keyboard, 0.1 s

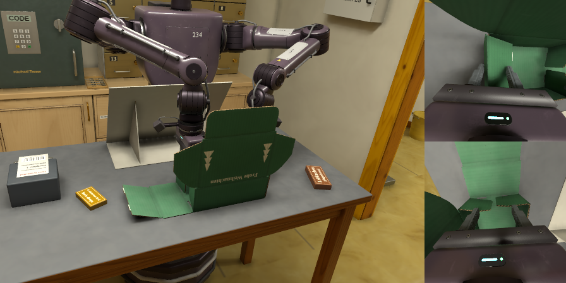R -26 502 818, 1 100 0, -39 0 92, 74. L 168 519 890, -5 91 -42, -93 -19 -31, 50. Base. Camera 593, 4 44 90, 100 -8 0

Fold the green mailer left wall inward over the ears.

L> f7 w1 i1 q1 l3 x12
